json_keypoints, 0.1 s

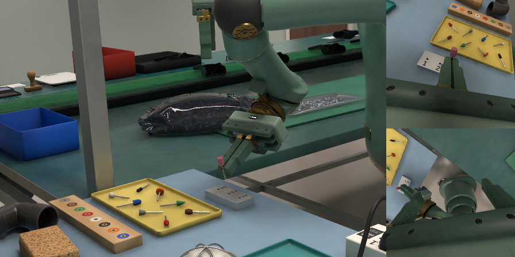R 475 -22 243, 0 0 -100, -3 -100 0, 110. L 442 188 56, 55 66 -52, 76 -64 -1, 2. Camera 413 1291 418, 8 -96 -25, -100 -6 -6
{"right": {"points": [475.1, -22.0, 363.1, 477.2, 42.8, 243.0, 472.7, -87.1, 243.1]}, "left": {"points": [376.1, 109.5, 117.7, 450.5, 181.2, 55.7, 433.7, 195.4, 55.8]}}

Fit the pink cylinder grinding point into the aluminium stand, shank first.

{"right": {"points": [475.4, -22.0, 363.1, 477.5, 42.9, 243.1, 473.0, -87.0, 243.1]}, "left": {"points": [372.5, 103.4, 98.6, 444.2, 187.3, 50.7, 427.9, 199.0, 50.9]}}
